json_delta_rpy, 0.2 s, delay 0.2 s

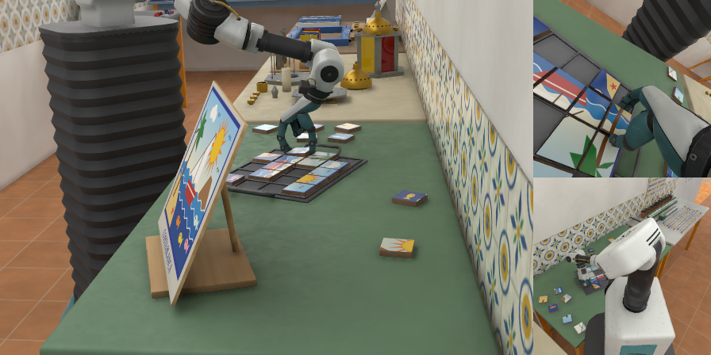R 203 -606 827, 6 -12 -99, -43 89 -13, 52, tips 14 13 125, 24 79 125, 6 80 125, -10 43 56, -22 42 51. Base. Camera -856 -2083 1341, 52 80 -31, 83 -55 -4

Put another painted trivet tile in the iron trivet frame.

{"arm": {"position": {"x": -0.5, "y": 0.3, "z": 0.1}, "grip": 0.66, "thumb": {"thumb_x": -0.1, "thumb_y": -4.3, "thumb_z": 0.1}, "index": {"index_x": 0.1, "index_y": 4.6, "index_z": 0.0}, "middle": {"middle_x": 0.0, "middle_y": 4.0, "middle_z": 0.2}, "ring": {"ring_x": 0.1, "ring_y": -1.1, "ring_z": 2.1}, "little": {"little_x": -0.6, "little_y": -0.1, "little_z": 1.3}}}
